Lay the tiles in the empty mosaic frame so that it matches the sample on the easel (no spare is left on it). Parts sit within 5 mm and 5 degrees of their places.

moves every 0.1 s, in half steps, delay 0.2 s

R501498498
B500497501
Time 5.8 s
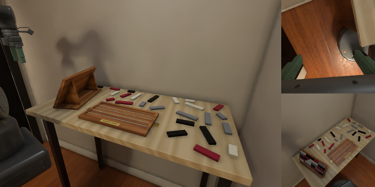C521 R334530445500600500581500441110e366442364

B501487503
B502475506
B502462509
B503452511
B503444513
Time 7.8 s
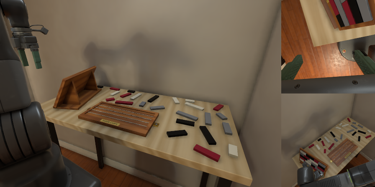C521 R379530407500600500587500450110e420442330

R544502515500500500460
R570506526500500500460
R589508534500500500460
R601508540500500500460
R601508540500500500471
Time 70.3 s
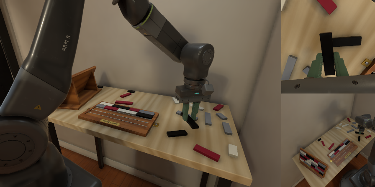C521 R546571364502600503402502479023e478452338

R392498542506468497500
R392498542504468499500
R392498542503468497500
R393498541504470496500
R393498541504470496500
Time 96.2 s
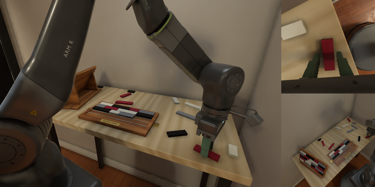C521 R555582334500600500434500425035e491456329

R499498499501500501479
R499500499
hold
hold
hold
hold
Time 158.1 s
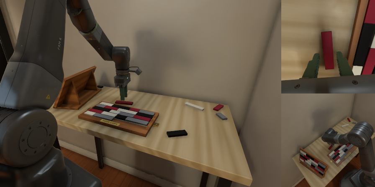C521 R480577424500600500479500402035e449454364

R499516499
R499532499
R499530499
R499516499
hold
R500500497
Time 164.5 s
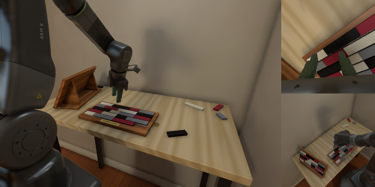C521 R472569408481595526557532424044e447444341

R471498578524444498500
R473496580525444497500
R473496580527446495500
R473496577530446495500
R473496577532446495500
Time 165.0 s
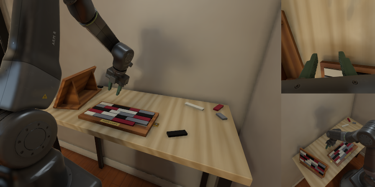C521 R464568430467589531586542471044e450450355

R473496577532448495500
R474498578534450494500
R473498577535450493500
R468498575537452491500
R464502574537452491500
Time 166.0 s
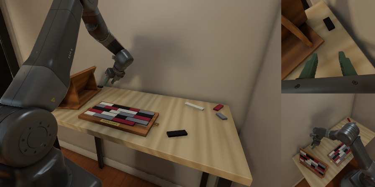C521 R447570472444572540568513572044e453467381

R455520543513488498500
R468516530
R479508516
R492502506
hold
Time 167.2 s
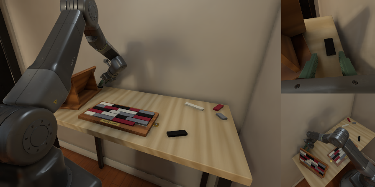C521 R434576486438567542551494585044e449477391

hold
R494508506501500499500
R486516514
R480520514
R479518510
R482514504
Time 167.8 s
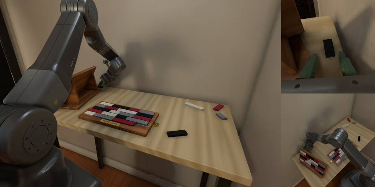C521 R432578488439567542551493585044e448478392

R487510504
R493506501
R496502499
hold
hold
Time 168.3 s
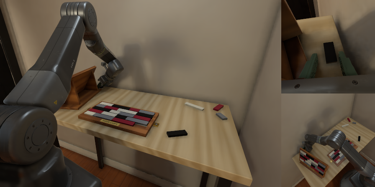C521 R428581490439567542551493585044e446481395

R501498499500502500470
hold
hold
hold
hold
hold
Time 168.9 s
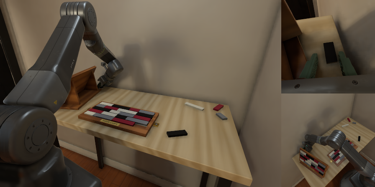C521 R428581490439567543552493585033e446481395

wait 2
R506494494
R514490491
R527490484
R541496475
R552496470
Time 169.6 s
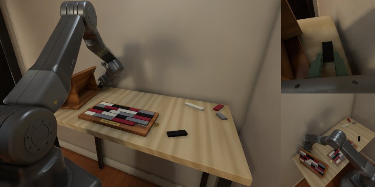C521 R430580489439567543552493585023e448480394

R559496463500504500500
R566498450500510500500
R569498441500514500500
R559498443500514500500
R543502447500512500500
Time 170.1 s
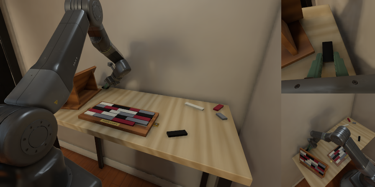C521 R443580481441567545555493583023e454476390

R528502460500508500500
R517502472500504500500
R508500486500502500500
R503502494500502500512
hold
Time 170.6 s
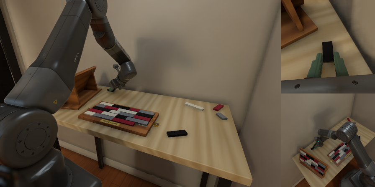C521 R454581469445567551563493577023e459471383

hold
hold
hold
hold
R500498497499500499500
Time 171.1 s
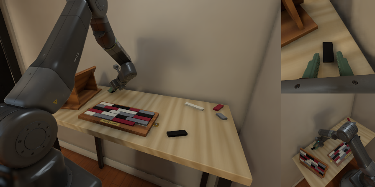C521 R455581468446567551564493577035e460471383

R501492496493500493500
R501486496486500486500
R500482497476500473500
R497484500466500464500
R493486501460502458500
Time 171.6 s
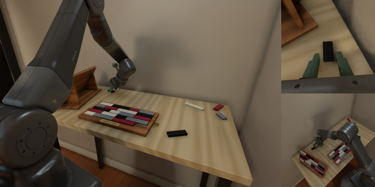C521 R455580468451574545563494577035e457469382

R492490506458504457500
R490492507458504457500
R492494506461502459500
R493496504469502466500
R493496501477502475500
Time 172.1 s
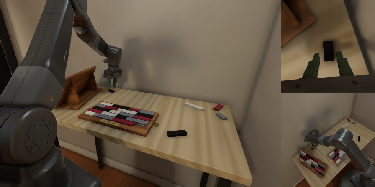C521 R453577469484598514563499578035e442469384

R497496500489502486500
R500498497497500494500
hold
hold
R500516497
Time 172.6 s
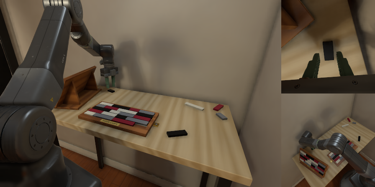C521 R452576470500600500564500577035e436474390

R500532497
R500530497
R501516499
hold
R501500496
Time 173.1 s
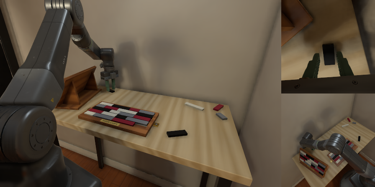C521 R452582470500600500564500577035e436476392

R501498496500500500479
hold
R501500499
hold
hold
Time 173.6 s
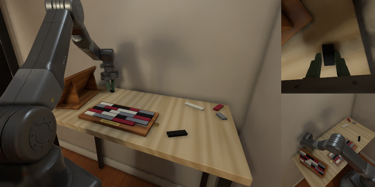C521 R452582470500600500564500577023e436476392

hold
R501480496500508500500
R504460490500518500500
R515446467503536500500
R526446442503554500500
R537460425503562500500
R540480416503562500500
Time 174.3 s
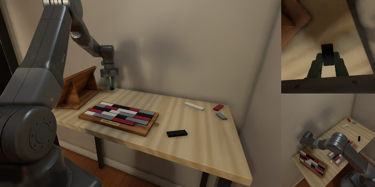C521 R454574466500600501578499563023e437468384

R541494415503562500500
R541496412504562501500
R541498412504562501500
R543498410504562501500
R541498412504562501500
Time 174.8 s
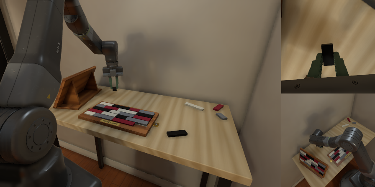C521 R464571446501600504599499515023e441458371

R541498412503562503500
R543498413503562503500
R543498413503562503500
R541498412504562501500
R541498412506562503500
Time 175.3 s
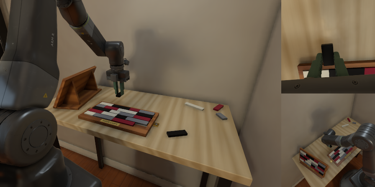C521 R477571420502600507588502453023e446449353

R541498412504562504500
R541498412504562504500
R540500413504562504500
R540500413504562504500
R541498412506562506500
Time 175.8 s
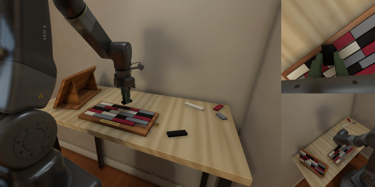C521 R488570397504599510547507412023e448444339

R543498413506562506500
R541500415506562506500
R539504418504560504500
R533510429504552504500
R525518446504540504500
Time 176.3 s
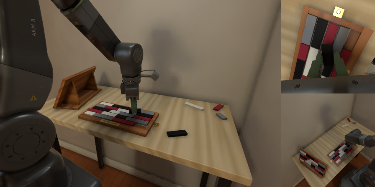C521 R499571374505599514491514401023e449441328

R514520472503528503500
R504518490500518503500
R500512500
hold
hold
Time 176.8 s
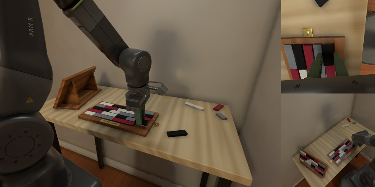C521 R503575364506599514462516409023e453442329

R499498499
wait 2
R499500501
hold
R499500501
hold
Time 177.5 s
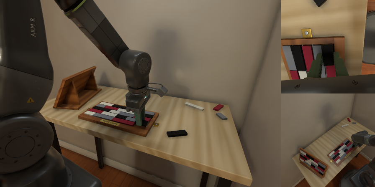C521 R503575364506599514462516409023e453442329

hold
R496504501
R493508501500502500500
R493510501
R496510499
R494506500
R492502503
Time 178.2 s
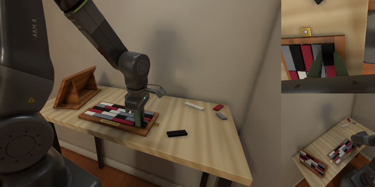C521 R502577365506599514462516409023e454442330

hold
hold
R501498499
R503500500
R501504499
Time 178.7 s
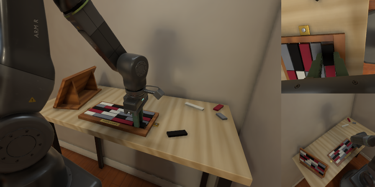C521 R501578365506599514462516409023e454443331

R501510499
R499508499
R497504497500500500512
hold
hold
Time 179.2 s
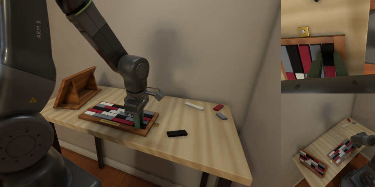C521 R502579365506599514462516409023e455443332

hold
hold
hold
hold
hold
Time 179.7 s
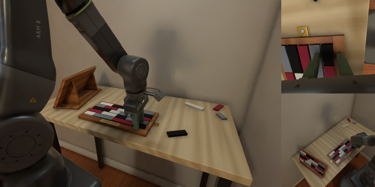C521 R502579365506599514462516409035e455443332

R499480499
R497456500500500500540
R487428507497500500540
R473414516496500501540
R458412529494500503540
R445422539494500503540
R435434549494500503535
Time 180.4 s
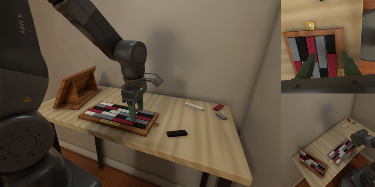C521 R499566367506599513462514409065e445440321

R428444553494500503500
R426450553494500503500
R424450555494500503500
R426450556496498504500
R426450556496498504500
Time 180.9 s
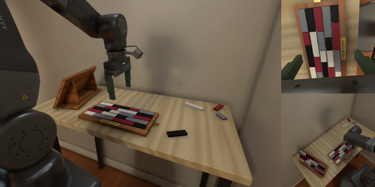C521 R482548379504600507461508408110e436439311

R424452555496500504500
R426452553494500503500
R437458547496500504500
R451468539496500504500
R466480526
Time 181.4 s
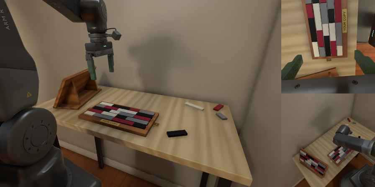C521 R460533395502600502462503408110e436439312

R479488516
R490492507
hold
hold
hold
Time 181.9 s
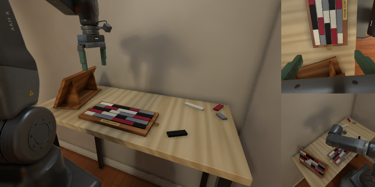C521 R454529400501600500461501408110e436439314

hold
hold
R501500499
hold
hold
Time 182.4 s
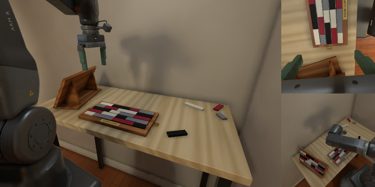C521 R454529400500600501461501408110e436439314

hold
hold
hold
hold
hold
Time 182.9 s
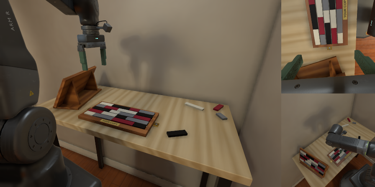C521 R454529400500600501461501408110e436439314

done
